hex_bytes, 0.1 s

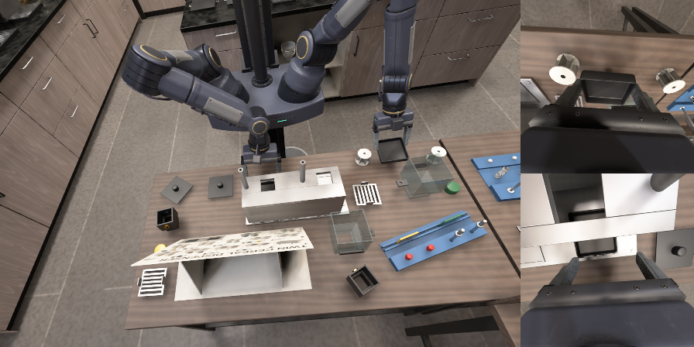R -89 758 505, -4 98 -21, -100 -5 -3, 104. L 370 752 591, 9 94 -34, 100 -8 4, 89. Base. Camera 832, -11 83 55, 99 13 0

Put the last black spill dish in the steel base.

8188C37DD7EE8987F70E67B47527B27B1852825483800800800
